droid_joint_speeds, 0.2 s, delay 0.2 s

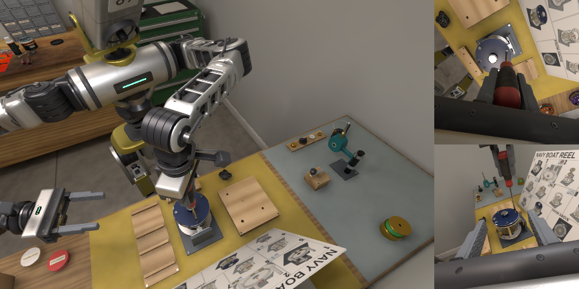R joints 92 101 -110 124 -9 39 -101, 367 -240 237, 44 88 -18, 89 -45 0, 66. L joints 107 -1 -95 63 108 -94 -77, 478 -51 261, 0 0 -100, 64 -77 0, 29. Torso joints 472. Base. Camera 716 -120 692, -55 37 -75, 60 80 -5

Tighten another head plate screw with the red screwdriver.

[0.00, 0.00, 0.00, 0.00, 0.00, 0.00, 0.00, 0.40, 0.08, -0.02, -0.14, -0.03, 0.14, 0.08, 2.00, 1.00, 0.000, 0.000, 0.000, 0.00]
